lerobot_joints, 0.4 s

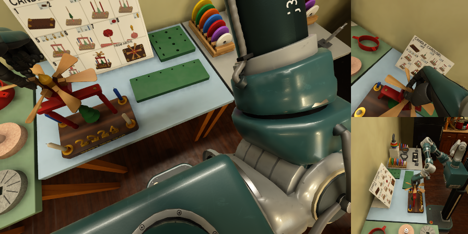R joints 129 1 -98 104 89 -79 107, 422 191 1080, 0 9 -100, 100 -2 0, 0, tips 15 36 125, 16 58 126, 6 44 67, -10 41 60, -21 40 54. Torso joints 626. Base. Camera 108 -25 1325, 38 -17 -91, -40 -92 0
{"j1.pos": 129.1, "j2.pos": 1.1, "j3.pos": -97.9, "j4.pos": 103.7, "j5.pos": 89.1, "j6.pos": -78.7, "j7.pos": 106.7, "grip.pos": 0, "thumb_x.pos": 15.0, "thumb_y.pos": 35.7, "thumb_z.pos": 124.7, "index_x.pos": 15.7, "index_y.pos": 58.3, "index_z.pos": 126.0, "middle_x.pos": 6.5, "middle_y.pos": 43.7, "middle_z.pos": 66.8, "ring_x.pos": -9.5, "ring_y.pos": 40.8, "ring_z.pos": 59.5, "little_x.pos": -21.2, "little_y.pos": 40.5, "little_z.pos": 54.1, "t1.pos": 626.1, "forward.pos": 0.0, "left.pos": 0.0, "turn_left.pos": 0.0}

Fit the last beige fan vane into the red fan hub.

{"j1.pos": 130.0, "j2.pos": 0.2, "j3.pos": -99.5, "j4.pos": 105.6, "j5.pos": 86.6, "j6.pos": -77.8, "j7.pos": 111.8, "grip.pos": 0, "thumb_x.pos": 15.2, "thumb_y.pos": 43.0, "thumb_z.pos": 122.6, "index_x.pos": 16.7, "index_y.pos": 50.5, "index_z.pos": 123.7, "middle_x.pos": 6.4, "middle_y.pos": 43.6, "middle_z.pos": 66.6, "ring_x.pos": -9.7, "ring_y.pos": 41.0, "ring_z.pos": 59.4, "little_x.pos": -20.8, "little_y.pos": 40.5, "little_z.pos": 54.0, "t1.pos": 627.1, "forward.pos": -0.1, "left.pos": 0.0, "turn_left.pos": 0.0}
